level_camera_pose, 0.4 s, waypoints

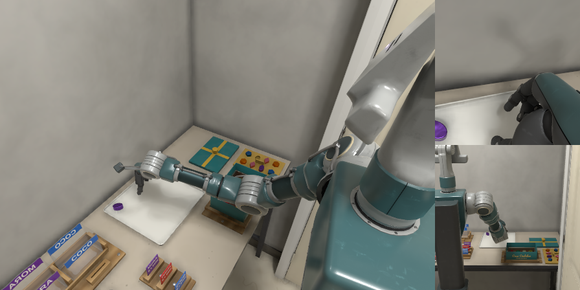R -268 770 699, -23 97 -8, -33 0 94, 23, tips 15 20 125, 15 73 126, 6 43 74, -10 40 66, -21 39 59. Base. Camera 1628, 2 63 78, 100 -4 0
R433692425477597492467500594023t500500500i500500500m500500500r500500500l500500500 B500500500

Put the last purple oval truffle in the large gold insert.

R418695409475595483443500582023l501500500
